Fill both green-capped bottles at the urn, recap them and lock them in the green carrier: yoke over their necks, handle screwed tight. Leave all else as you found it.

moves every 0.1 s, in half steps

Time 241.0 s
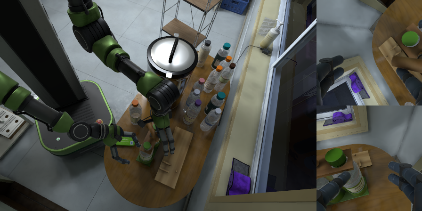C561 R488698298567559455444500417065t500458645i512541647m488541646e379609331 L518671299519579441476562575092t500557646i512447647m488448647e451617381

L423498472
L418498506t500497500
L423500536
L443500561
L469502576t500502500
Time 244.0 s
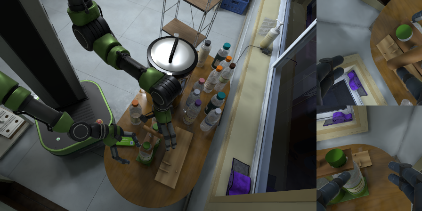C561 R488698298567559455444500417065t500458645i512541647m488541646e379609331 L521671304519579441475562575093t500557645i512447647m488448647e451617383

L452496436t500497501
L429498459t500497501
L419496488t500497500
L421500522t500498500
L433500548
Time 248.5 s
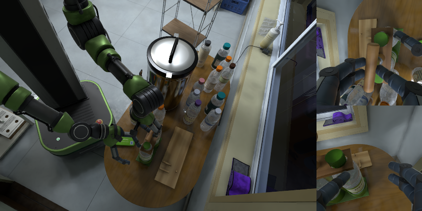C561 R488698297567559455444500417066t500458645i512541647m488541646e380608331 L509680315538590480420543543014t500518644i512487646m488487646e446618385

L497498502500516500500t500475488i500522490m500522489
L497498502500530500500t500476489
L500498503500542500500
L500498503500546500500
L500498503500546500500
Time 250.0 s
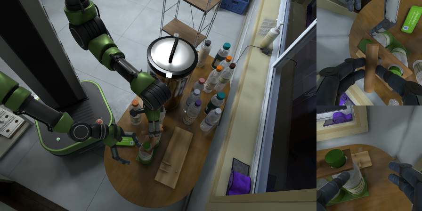C561 R488698297567559455444500417066t500458645i512541647m488541646e380608331 L509680315505591458487543590013t500518644i512487646m488487646e447618385

L501498502502546499500
L501498502500546497500t500477489i500523489
L501498502500546497500
Rt500500501 L501498502499548498500
L501498502500548500500
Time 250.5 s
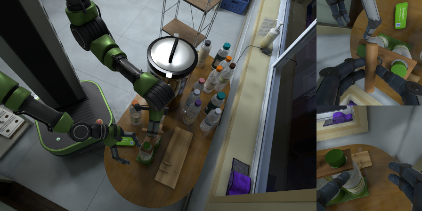C561 R488698297567559455444500417066t500458645i512541647m488541646e380608331 L509680315491590458519543588013t500518644i512487646m488488646e449617384

L503498500500548500500
L503498500500546500500
L503496500499546498500
L503498500499546498500
L500498500500548497500
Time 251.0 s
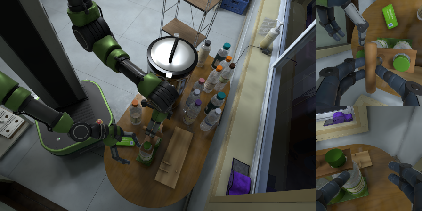C561 R488698298567559455444500417066t500457646i512541647m488541646e379608331 L509680316477590464547543577013t500518644i512486647m488488646e451617382

L500498500502548499500
Rt500501499 L499498498500548500500i500525488m500520491
L500498497499548498500
L500498497499548498500
L499498498499550498500i500526487m500518492
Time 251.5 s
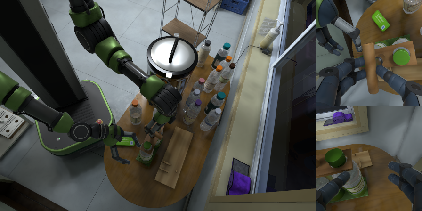C561 R488698298567559455444500417066t500458645i512541647m488541646e380608331 L510679315466590474570543557014t500519644i512485647m488490645e453616380

R500498500 L499498498499550498500
R502498499 L499500498499550498500
L499500498499548498500m500515492
L497500500499550498500
R500496497t500501501 L497500500499550498500
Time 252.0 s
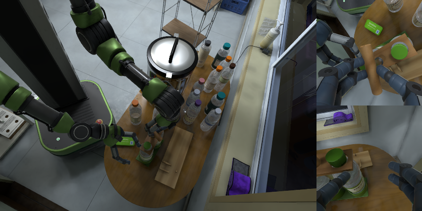C561 R488698298568559455445500417066t500458645i512541647m488541646e380608330 L510679315459590487585543530015t500520644i512484647m488492644e455615378

R502496496 L496500498499550498500t500474489i500528486m500513494
L496500498500550500500
L494502499500548500500
L494502499498536501500t500473488m500511496
hold
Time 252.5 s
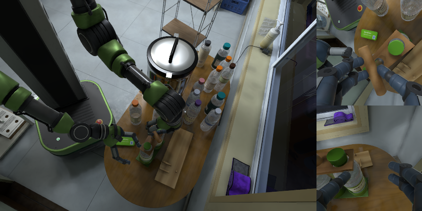C561 R488698298568559455445500416065t500459645i512541647m488541646e380608330 L510679315457590500590543504016t500521645i512483647m488494644e457614375

Rt500500501 L493504503497510500500i500530485m500509496
hold
Lt500472487i500529486m500508496
Rt500499500
hold
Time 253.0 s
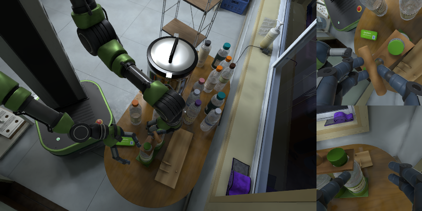C561 R488698298568559456445500416065t500458646i512541647m488541646e380608330 L510679315458591500590542503016t500521645i512483647m488493644e457614375

hold
hold
Lm500507497
hold
hold
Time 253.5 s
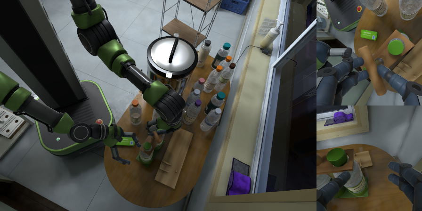C561 R488698297568559456445500416066t500458645i512541647m488541646e380608330 L510679315457591500590543503016t500521645i512483647m488493644e457614375

Rt500499500
L493504503497510500500
L491504502498524501500
L491504502500538500500m500506498
Rt500499501 L492504499500548500500i500531484
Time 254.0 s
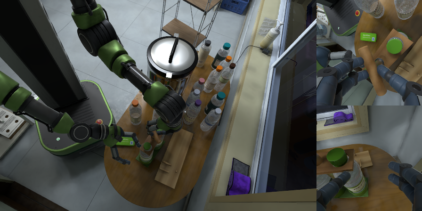C561 R488698297568559455445500416066t500458645i512541647m488541646e380608330 L510679315458590505590543492016t500522645i512483647m488493644e457614375

L490504500497546500500
L491504502497534500500i500529485
Rt500498501
Lm500505499
hold
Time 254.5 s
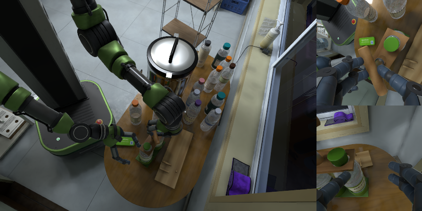C561 R488698298568559456445500416065t500459646i512541647m488541646e380608330 L511679314459591511588542478017t500522645i512483647m488494644e458614374

hold
hold
Rt500497500
hold
hold
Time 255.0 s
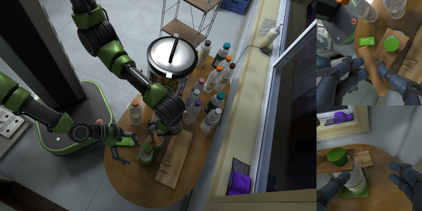C561 R488698297568559456445500416066t500458645i512541647m488541646e380608330 L511679315459591511588542478017t500522645i512483647m488493645e458614374

hold
hold
L491504505498492501500
L491504505498478501500t500471486i500530485m500504499
L489504506498466501500i500532483
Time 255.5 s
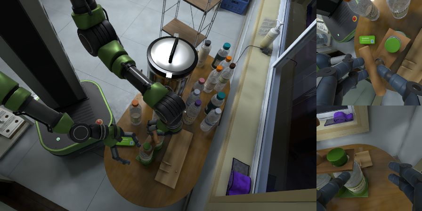C561 R488698297568559456445500416066t500458645i512541647m488541646e380608330 L511679315458591508589542486016t500521645i512484646m488493645e458614374

L489504506498464501500t500478491i500524489m500503499
Rt500497501 L491504505500474500500t500493498i500508498m500502499
L491506505500486500500t500502500i500497501m500500499
Lt500503500i500495501m500499499
L493506503t500504500i500493501m500497500
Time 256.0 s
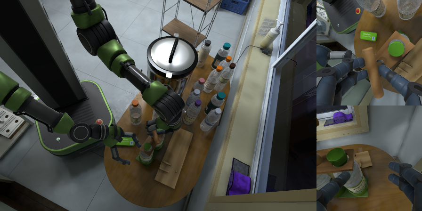C561 R488698297568559455445500417066t500457646i512541647m488541646e380608330 L510679315458591502591542499020t500525645i512483646m488491645e457614376

Lt500503500i500494501m500496500
L497498500t500510500i500489500m500481501
R498498501500502500500 Li500491500m500482501
Rt500499500 Lt500505500
Lt500499500
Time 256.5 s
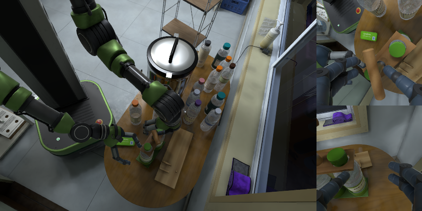C561 R489698297567559455444500417067t500457646i512541647m488541646e381607330 L510680315458591501591542499044t500533645i512472646m488473646e456615376

R497498502 L500494500t500502500i500494500m500492500
R483494508 L508478501t500506500i500491500m500489500
R466492515t500500499 L517456502
R445490524 L515434509i500494500
R436486528t500501500 L503420520
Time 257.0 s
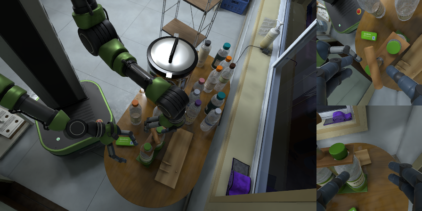C561 R483697300567559455444500417067t500457645i512541647m488541646e372612333 L512672316458591501591542499059t500539645i512463646m488463646e457614376

R430484531t500501500 L479416537
R433484531 L456422551
R440486527 L447436552
R451488522 L454452545
R467492513 L471470528
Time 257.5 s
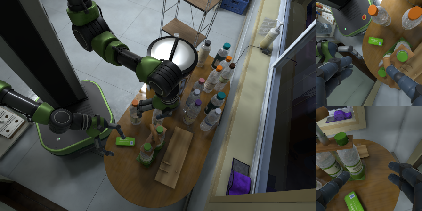C561 R470694305567559454444500417066t500458645i512541647m488541646e354618340 L504658325458591501591542499060t500539645i512462646m488462646e451617383

hold
hold
hold
hold
hold
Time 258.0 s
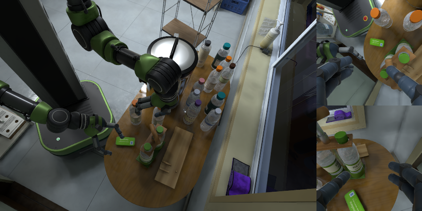C561 R469694306567559454444500417066t500458645i512541647m488541646e351618341 L504657326458591501591542499060t500539645i512462646m488462646e450617384

hold
hold
hold
hold
hold
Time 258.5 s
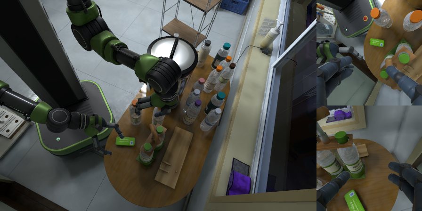C561 R469694306567559454444500417066t500458645i512541647m488541646e351618341 L504657326457591501590543499060t500539645i512462646m488462646e450617384

hold
hold
hold
hold
hold
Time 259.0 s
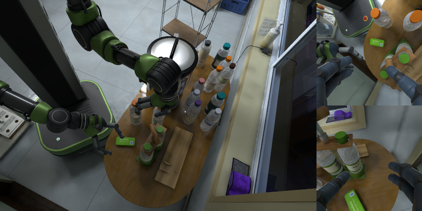C561 R469694306567559454444500417066t500458645i512541647m488541646e351618341 L504657326458591501591543499060t500539645i512462646m488462646e450617384

hold
hold
hold
hold
hold
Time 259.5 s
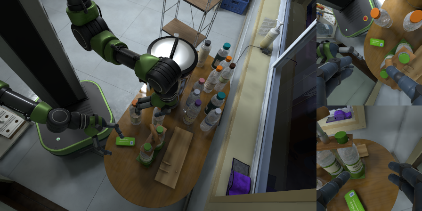C561 R469694306567559454444500417066t500458645i512541647m488541646e351618341 L504657326457591501591543499060t500539645i512462646m488462646e450617384

done
